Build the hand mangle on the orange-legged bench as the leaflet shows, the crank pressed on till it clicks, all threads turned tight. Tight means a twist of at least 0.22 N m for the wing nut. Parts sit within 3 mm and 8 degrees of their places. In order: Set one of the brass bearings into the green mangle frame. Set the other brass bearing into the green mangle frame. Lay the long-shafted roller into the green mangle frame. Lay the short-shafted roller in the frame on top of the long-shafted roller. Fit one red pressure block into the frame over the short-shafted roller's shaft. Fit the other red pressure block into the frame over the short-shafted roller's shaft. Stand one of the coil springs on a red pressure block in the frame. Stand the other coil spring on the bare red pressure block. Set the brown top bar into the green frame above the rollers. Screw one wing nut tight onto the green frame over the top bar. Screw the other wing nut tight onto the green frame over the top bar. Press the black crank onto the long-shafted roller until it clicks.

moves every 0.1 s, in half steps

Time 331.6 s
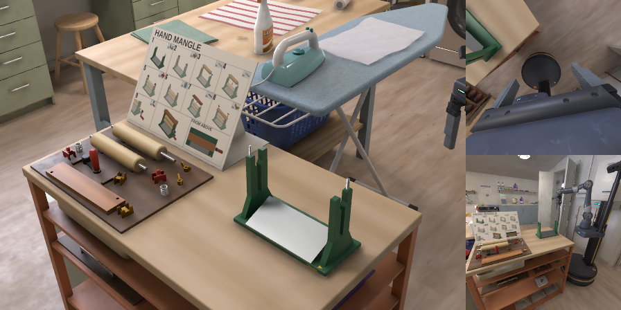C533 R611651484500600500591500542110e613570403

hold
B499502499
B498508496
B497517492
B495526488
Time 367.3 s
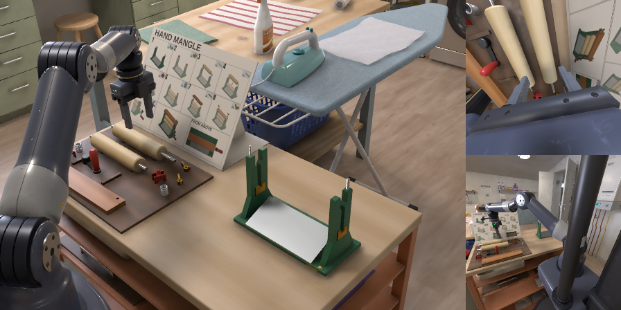C533 R429691585503600498567499574063e416615504

R480516536504504506500
R488518518504504504500
R494512506502502502500
R498502502
hold
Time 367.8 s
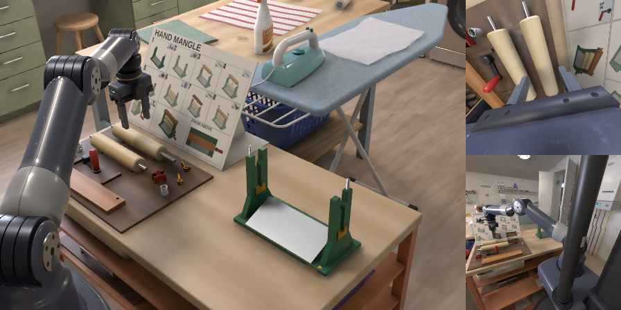C533 R425695591500600500569500572063e416622508

hold
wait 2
R500498496
hold
R502496496
hold
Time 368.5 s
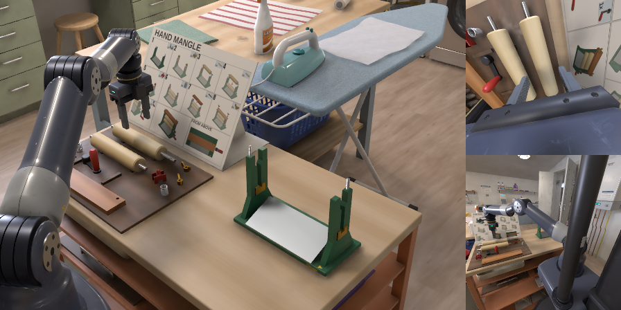C533 R426694591500600500569500572063e416622508

R500498496
hold
R498504496
R500518498
R498534498
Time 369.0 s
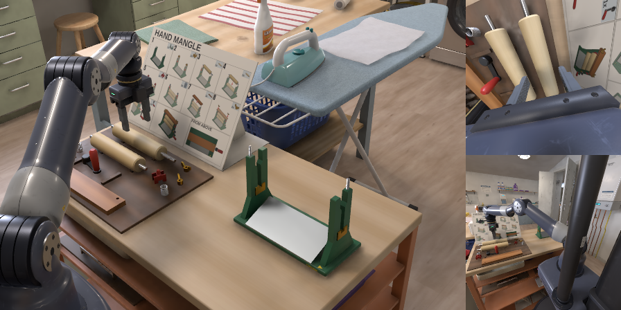C533 R426697590500600500569500572063e416623508

R498548498502500500500
R498552498
R500548498
R500536498
R500526498
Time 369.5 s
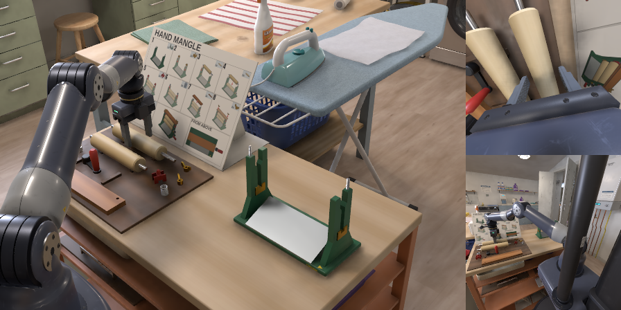C533 R425710591500600500569500572063e416627510

R500516496
R500506498
R500500498
hold
R500498496500500500460
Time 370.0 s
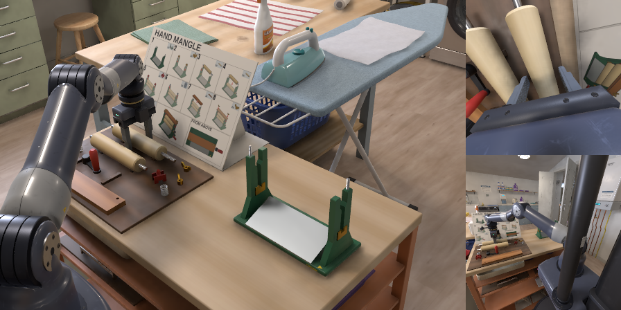C533 R425712591500600500569500572063e416628510

R500498496500500500460
R500498498500500500460
R500496498500500500460
R500498498500500502490
R500498498500500500490
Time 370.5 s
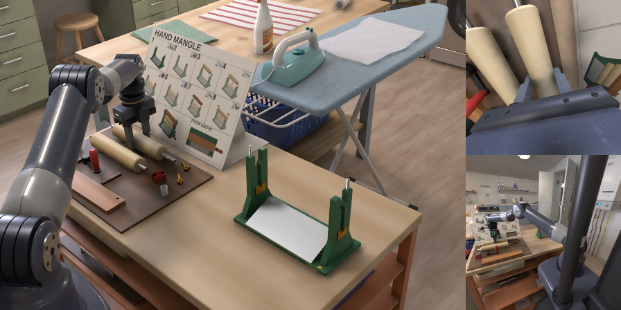C533 R425712591500600500569500572044e416628510

R500498498502500500490
hold
hold
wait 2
R500476498
R500454496
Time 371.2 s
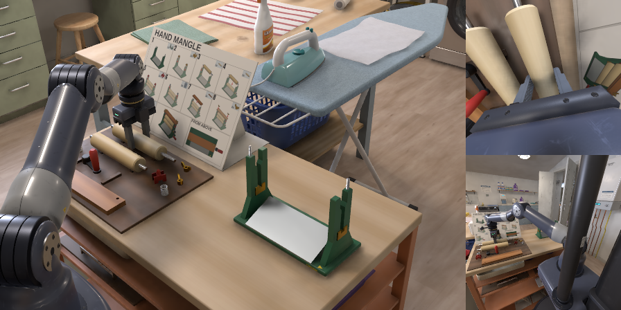C533 R425711591500600500569500572043e416627510

R508426490
R518410480
R538408464
R554424446
R568438434
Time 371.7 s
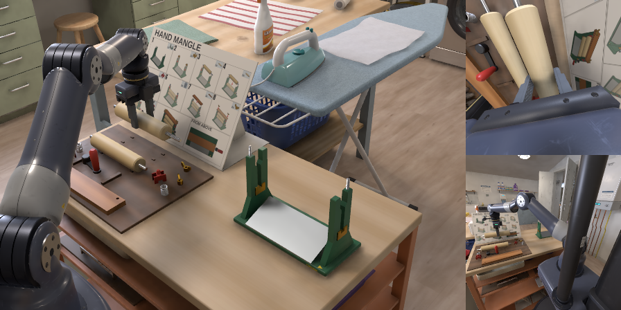C533 R433691584500600501569499572043e419612502

R574446428
R574452426
R574452426
R574452426498502500500
R576452426
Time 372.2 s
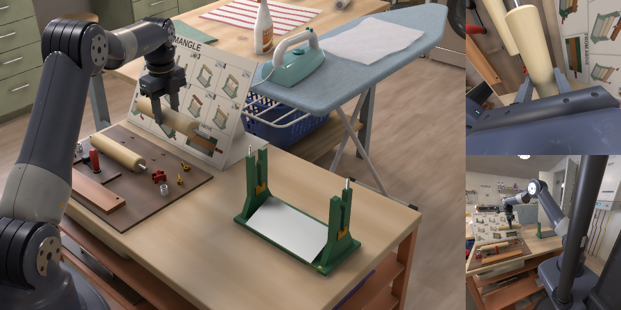C533 R453678565499600501570500572043e427596487

R576452426
R574452426
R574452426
R574452426
R576452426
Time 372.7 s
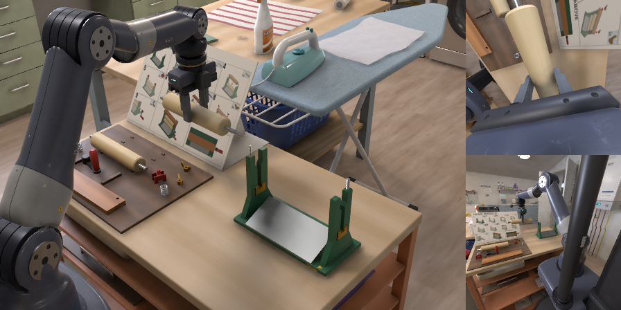C533 R473666545499600500570500571043e433587473

R574454428
R574454428
R574454428
R574454426
R574456426
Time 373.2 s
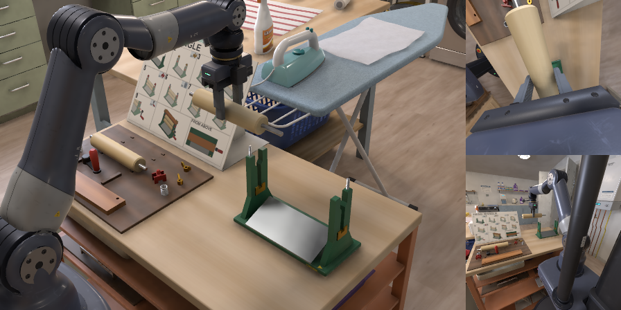C533 R494655526499600501570500571043e439584463

R576468424
R578482422
R578504424500502498500
R574522426
R566534432
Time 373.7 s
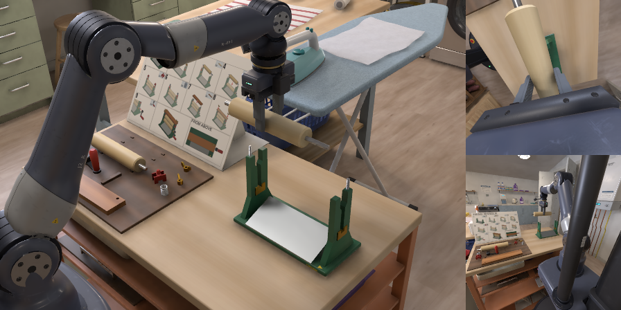C533 R515653506500600501571500571043e447585456

R558536442
R546536454
R534530466
R520526478
R508522488
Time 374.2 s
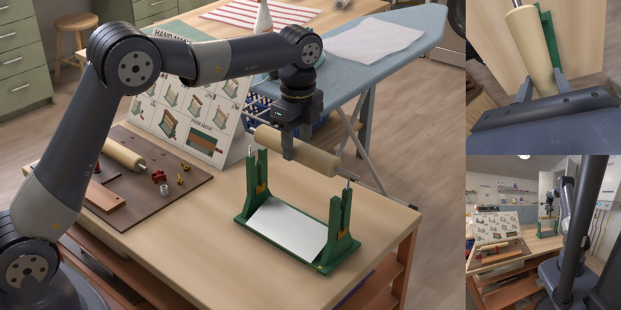C533 R527663495500600501571500571043e455588453

R500512494
hold
hold
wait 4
R498496500
R496498500
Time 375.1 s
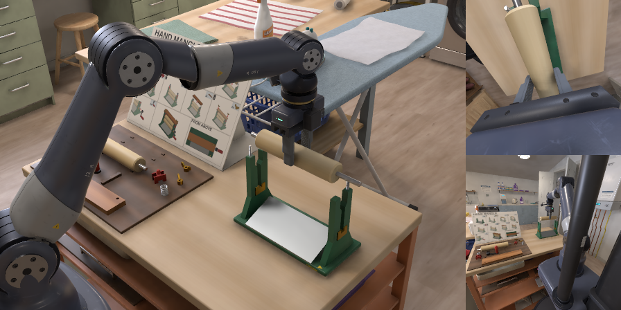C533 R527665495500600501571499571043e455589453

hold
hold
hold
R498500498
R498508498498500498500
R498520498
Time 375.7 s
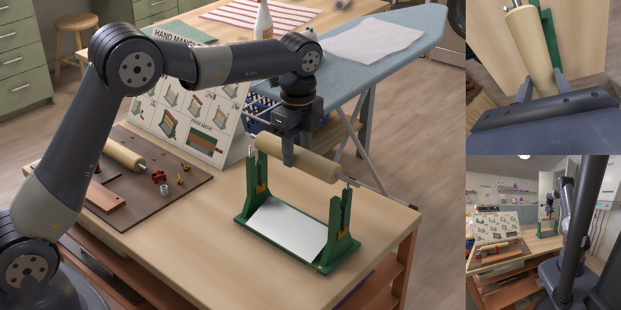C533 R527667495501600500571500571043e455589454

R498528500
R498542498
R498554498
R498562498
R498560498
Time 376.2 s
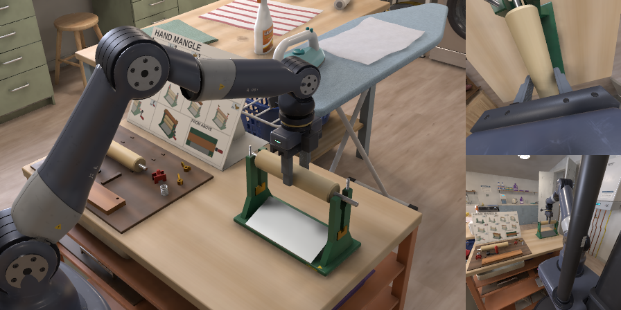C533 R526680495501600500571500571043e458592455

R498560498
R498558498
R498548498
R498538498
R498526498
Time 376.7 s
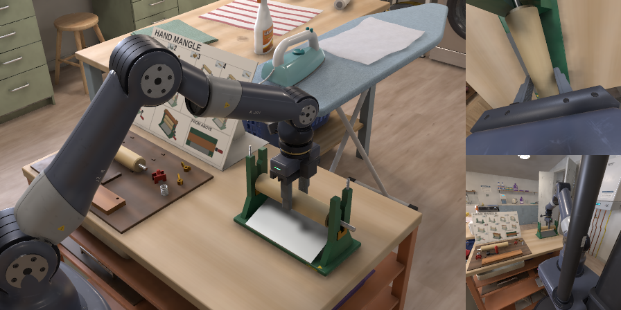C533 R526695495501600500571500571043e462596458

R500516498
R500508498
R498504498500500500511
hold
hold
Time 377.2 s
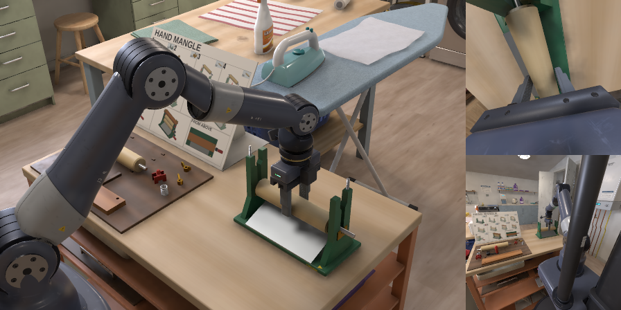C533 R526698495501600500571500571053e463597458

hold
hold
hold
R498480498
R500458498
R500434500
